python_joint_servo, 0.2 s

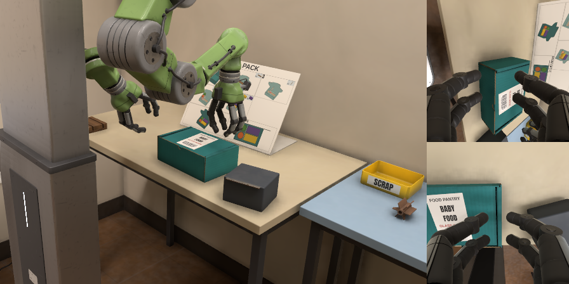R joints -16 -44 86 63 132 132 -122, 397 -106 950, 0 1 -100, 1 -100 -1, 24, tips 19 -20 146, 18 20 147, -18 20 146, -18 -20 147. L joints -77 -61 25 133 108 105 42, 262 107 950, 64 0 -77, 77 0 64, 46, tips 18 31 147, 18 -31 147, -18 -31 147, -18 31 146. Torso joints 795. Base. Camera -574 -964 1427, 68 63 -37, 70 -72 5
right.servo_j([-0.276, -0.761, 1.496, 1.092, 2.311, 2.297, -2.137])
right.gripper.move(0.024)
right.move_thumb(0.019, -0.020, 0.146)
right.move_index(0.018, 0.020, 0.147)
right.move_middle(-0.018, 0.020, 0.146)
right.move_ring(-0.018, -0.020, 0.147)
left.servo_j([-1.346, -1.063, 0.442, 2.314, 1.884, 1.838, 0.738])
left.gripper.move(0.046)
left.move_thumb(0.018, 0.031, 0.147)
left.move_index(0.018, -0.031, 0.147)
left.move_middle(-0.018, -0.031, 0.147)
left.move_ring(-0.018, 0.031, 0.146)
torso.move(0.795)
base.move(0.000, 0.000, 0.000)

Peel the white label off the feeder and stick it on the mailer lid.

right.servo_j([-0.168, -0.737, 1.500, 1.085, 2.275, 2.338, -2.275])
right.move_thumb(0.019, -0.020, 0.147)
left.servo_j([-1.348, -1.063, 0.441, 2.306, 1.887, 1.831, 0.747])
left.move_index(0.018, -0.032, 0.146)
left.move_middle(-0.018, -0.032, 0.146)
torso.move(0.797)
